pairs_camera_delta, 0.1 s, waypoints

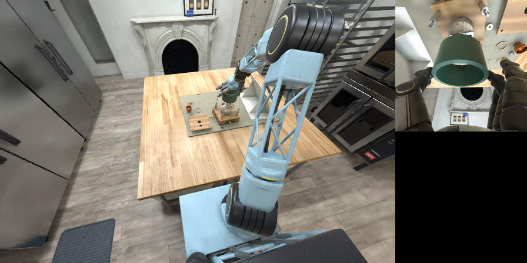R 259 -314 1032, -3 18 98, -100 4 -4, 113, tips 0 -71 176, 30 95 176, 0 65 178, -30 101 174. Base. Camera 1794, 0 -64 -77

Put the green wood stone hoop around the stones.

position x=+0 y=+32 z=+39 rotation rx=-0.6 ry=-2.1 rz=-2.6 grip=-15 thumb thumb_x=+0 thumb_y=+35 thumb_z=+0 index index_x=+0 index_y=+1 index_z=+0 middle middle_x=+0 middle_y=-49 middle_z=-7 ring ring_x=+0 ring_y=+6 ring_z=-5 | base forward=+0 left=+0 turn_left=+0.0
